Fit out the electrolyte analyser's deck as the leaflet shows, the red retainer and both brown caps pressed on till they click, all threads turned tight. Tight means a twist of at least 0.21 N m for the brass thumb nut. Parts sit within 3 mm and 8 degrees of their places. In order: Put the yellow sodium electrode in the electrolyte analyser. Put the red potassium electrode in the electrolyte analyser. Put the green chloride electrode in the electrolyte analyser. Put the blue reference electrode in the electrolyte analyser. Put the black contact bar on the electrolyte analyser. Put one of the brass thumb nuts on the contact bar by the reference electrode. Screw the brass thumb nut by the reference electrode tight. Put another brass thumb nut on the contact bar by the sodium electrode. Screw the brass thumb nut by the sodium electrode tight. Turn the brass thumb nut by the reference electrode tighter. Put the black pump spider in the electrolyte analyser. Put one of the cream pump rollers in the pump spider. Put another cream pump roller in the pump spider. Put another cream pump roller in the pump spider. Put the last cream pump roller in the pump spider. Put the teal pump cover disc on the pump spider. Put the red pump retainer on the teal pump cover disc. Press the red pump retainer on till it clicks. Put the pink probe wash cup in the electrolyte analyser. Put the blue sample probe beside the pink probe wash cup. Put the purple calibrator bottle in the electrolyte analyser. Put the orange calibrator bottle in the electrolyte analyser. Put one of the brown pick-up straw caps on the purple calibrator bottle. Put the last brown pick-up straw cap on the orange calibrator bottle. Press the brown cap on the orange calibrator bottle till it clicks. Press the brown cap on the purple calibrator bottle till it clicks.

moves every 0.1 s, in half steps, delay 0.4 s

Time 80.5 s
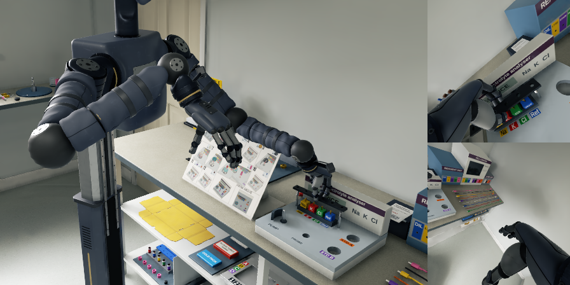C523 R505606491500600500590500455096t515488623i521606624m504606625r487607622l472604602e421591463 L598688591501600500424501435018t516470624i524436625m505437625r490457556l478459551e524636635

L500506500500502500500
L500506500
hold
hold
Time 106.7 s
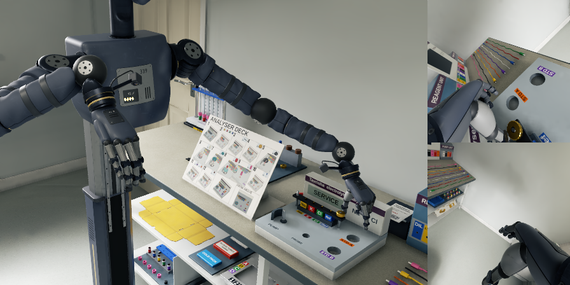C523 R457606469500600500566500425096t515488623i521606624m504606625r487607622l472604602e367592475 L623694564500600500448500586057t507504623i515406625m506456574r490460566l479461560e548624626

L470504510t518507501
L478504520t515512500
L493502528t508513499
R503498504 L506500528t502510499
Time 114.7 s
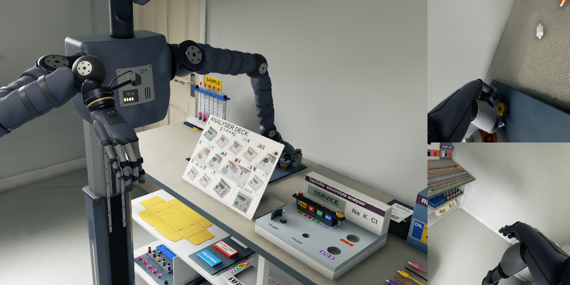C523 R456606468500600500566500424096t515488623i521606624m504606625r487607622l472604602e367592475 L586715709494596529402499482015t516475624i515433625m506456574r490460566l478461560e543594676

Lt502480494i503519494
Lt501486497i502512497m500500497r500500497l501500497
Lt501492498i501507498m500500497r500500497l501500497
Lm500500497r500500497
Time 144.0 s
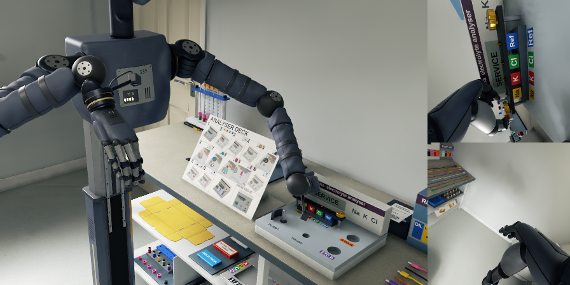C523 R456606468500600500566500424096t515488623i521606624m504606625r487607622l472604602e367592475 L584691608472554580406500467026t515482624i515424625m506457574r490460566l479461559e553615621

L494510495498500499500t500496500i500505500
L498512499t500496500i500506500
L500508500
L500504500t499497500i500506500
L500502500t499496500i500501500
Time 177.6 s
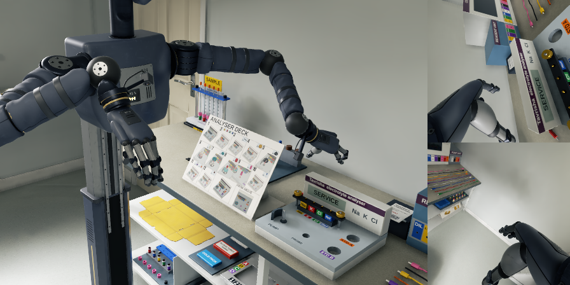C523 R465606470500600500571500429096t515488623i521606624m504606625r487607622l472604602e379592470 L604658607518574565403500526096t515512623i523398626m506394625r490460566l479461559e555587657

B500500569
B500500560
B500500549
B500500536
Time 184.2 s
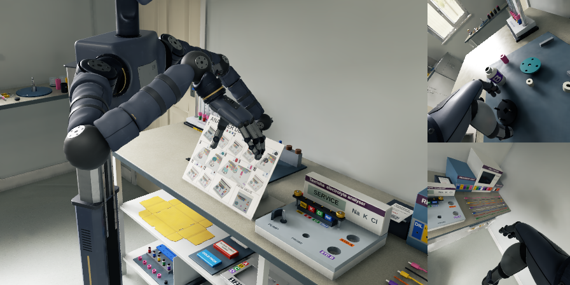C523 R519606502500600500594500467096t515488623i521606624m504606625r487607622l472604602e439592463 L539710720500600500583500445078t515500624i524407625m506407625r490460566l478461560e508604712

Lt500487500i500507500m500507500r500500497l500500497
Lt500488500
Lt500493500i500503500m500504500r500500497
Lt500493500i500505500m500505500r500500497l501499498
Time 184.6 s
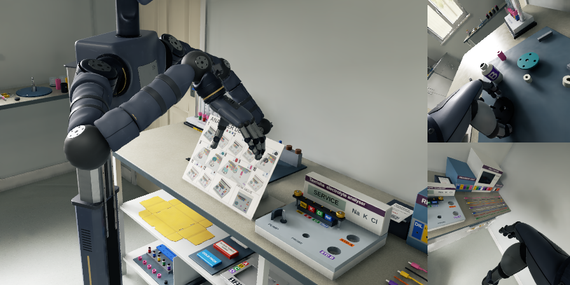C523 R519606502500600500594500467096t515488623i521606624m504606625r487607622l472604602e439592463 L538715720500600500583500444069t515495624i524410625m506411625r490460566l479461559e509607710

Lt500488499i499508500m500507500l501499498
Lt501486499i499509500r500500497l501499498
Lt501486498i499509499m500507499r500500497l500500498
Lt501486498i500509499m500508499l500500498
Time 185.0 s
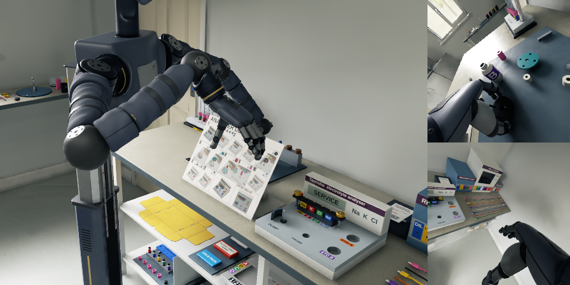C523 R519606502500600500594500467096t515488623i521606624m504606625r487607622l472604602e439592463 L539715720500600500583500444059t515489625i524414625m506416625r490460563l479461556e509607710

Lr500499498l500500498
Lm500509499l500499498
Lt501485498
Lr499499499
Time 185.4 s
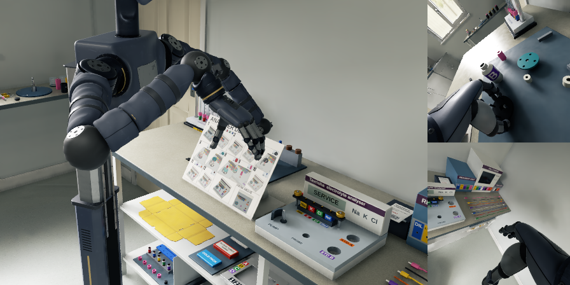C523 R519606502500600500594500467096t515488623i521606624m504606625r487607622l472604602e439592463 L538715720500600500583500444053t515486624i523418625m506419625r490460559l479460554e509607710

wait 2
L500494500r500499499
L503478499
L516460490500504500500
L533446475500508500500e510472503
L556440455500516500500e524478491
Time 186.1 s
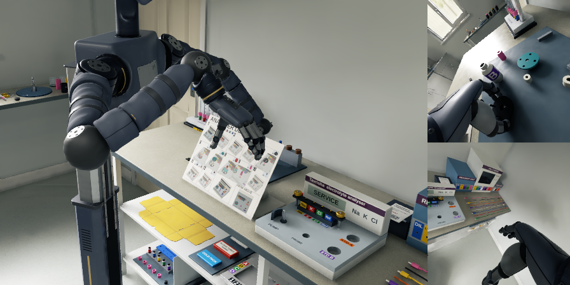C523 R519606502500600500594500467096t515488623i521606624m504606625r487607622l472604602e439592463 L538715720500600500583500444052t515486624i524419625m506419625r490458557l478459551e509607710

L576442438500524500500
L585450424500530500500
L586452420500534500500
L583454415500538500500
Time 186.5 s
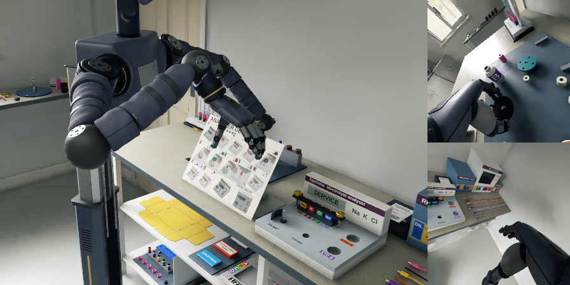C523 R519606502500600500594500467096t515488623i521606624m504606625r487607622l472604602e439592463 L542708718500600500581500441052t515486624i524419625m506420625r490458556l478459551e509603712

L578452411500540500500
L571450407500544500500e542490452
L564450403500546500500e540482454
L558450401500548500500
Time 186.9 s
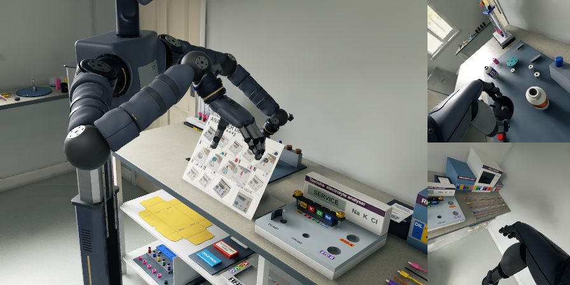C523 R519606502500600500594500467096t515488623i521606624m504606625r487607622l472604602e439592463 L557698705500600499570500428052t515486624i524419625m506420625r490458556l478459551e516601706

L550450400500550500500
L542450400501550498500
L534450399501550498500
L526450397500550500500
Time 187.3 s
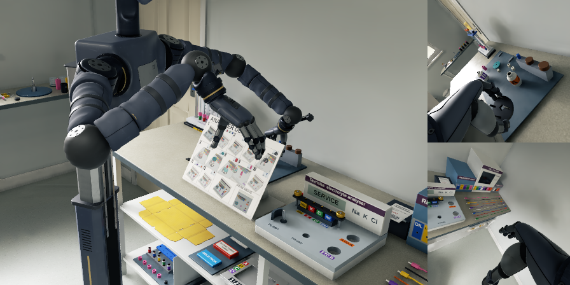C523 R519606502500600500594500467096t515488623i521606624m504606625r487607622l472604602e439592463 L574686683499600499540500408052t515486624i524419625m506420625r490458556l478459551e525600696

L520450395500550500500e522476463
L513450393498550499500e523474461
L504450392498550499500e520474462
L495450389500550500500e519478458
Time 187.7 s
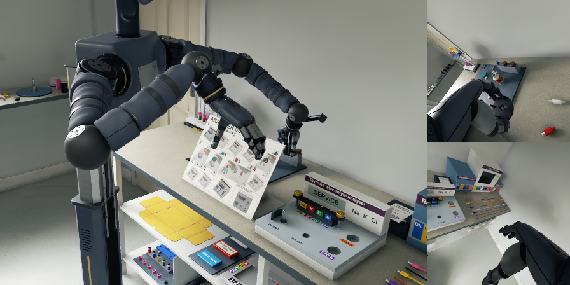C523 R519606502500600500594500467096t515488623i521606624m504606625r487607622l472604602e439592463 L584675662500600500504500400052t515486624i524419625m506420625r490458556l478459551e531597687

L487450387500550500500e518480455
L480466385500548500500e518484449
L473492385500544500500
L471530392500540500500
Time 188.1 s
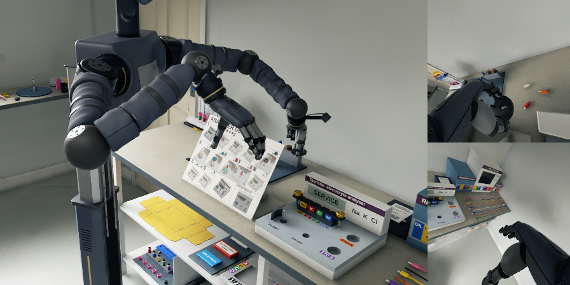C523 R519606502500600500594500467096t515488623i521606624m504606625r487607622l472604602e439592463 L587665639500600500468500405052t515486624i524419625m506420625r490458556l478459551e536592679

L468564402498534499500
L464580409497530501500e501544431
L460580412500528500500e497540430
L461578419500524500500e492542431
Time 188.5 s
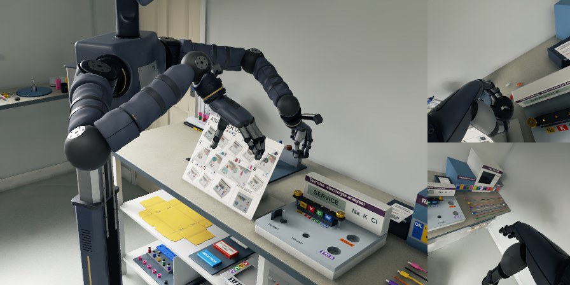C523 R519606502500600500594500467096t515488623i521606624m504606625r487607622l472604602e439592463 L583658615500600501437500423052t515486624i524419625m506420625r490458556l478459551e540589668

L460578427498520499500e488544438
L468568442498514499500
L477556461498510499500
L488540479
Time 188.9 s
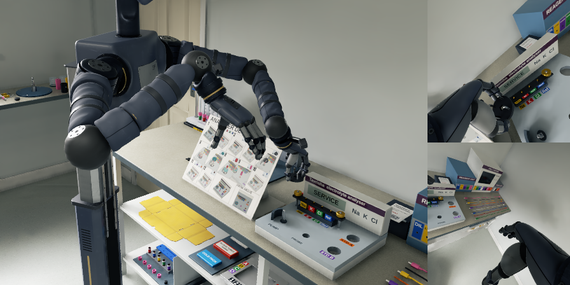C523 R519606502500600500594500467096t515488623i521606624m504606625r487607622l472604602e439592463 L576673594499600501420500440052t515486624i524419625m506420625r490458556l478459551e540597653

L496526492500502500500
L500512500
hold
hold
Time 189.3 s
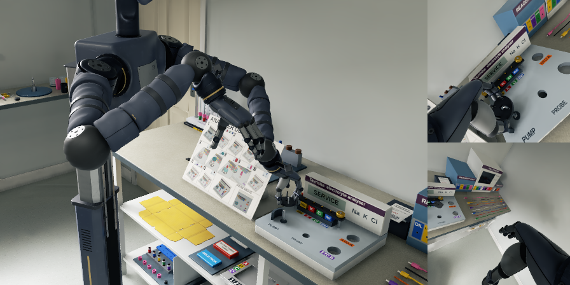C523 R519606502500600500594500467096t515488623i521606624m504606625r487607622l472604602e439592463 L569688582499600500414500449052t515486624i524419625m506420625r490458556l478459551e538606641

hold
L497500501502500501500
L493502502503502503500
hold
L497502501502500501500
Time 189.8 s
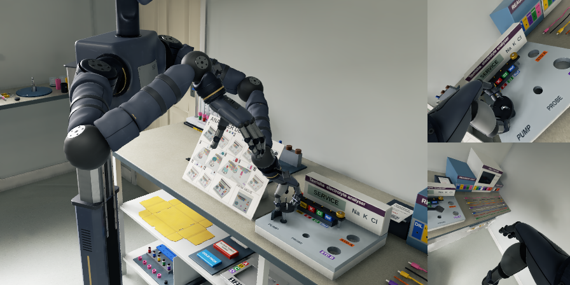C523 R519606502500600500594500467096t515488623i521606624m504606625r487607622l472604602e439592463 L568691581499600501413500450052t515486624i524419625m506420625r490458556l478459551e537608640

L499504502
L499508502
L500512500
L500512500
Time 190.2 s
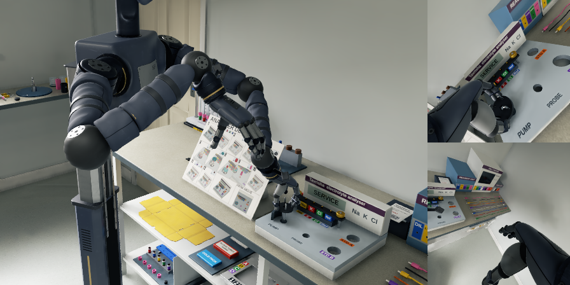C523 R519606502500600500594500467096t515488623i521606624m504606625r487607622l472604602e439592463 L567692581498600502413499451052t515486624i524419625m506420625r490458556l478459551e537608639

L500512500
L499512502
L500512500
L500510500
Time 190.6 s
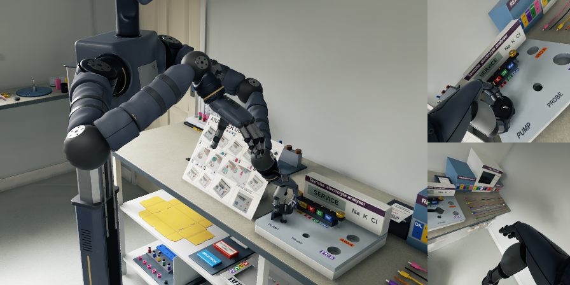C523 R519606502500600500594500467096t515488623i521606624m504606625r487607622l472604602e439592463 L567694581498600503413500450052t515486624i524419625m506420625r490458556l478459551e536609639

L500510500
L500510500
L498512499
L498512499
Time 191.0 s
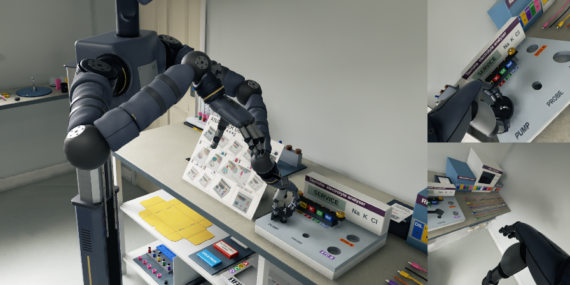C523 R519606502500600500594500467096t515488623i521606624m504606625r487607622l472604602e439592463 L567696581498600503413500450052t515486624i524419625m506420625r490458556l478459551e535611638

L499512502m500509498r500499500
L499510502
L500510500
L500510500
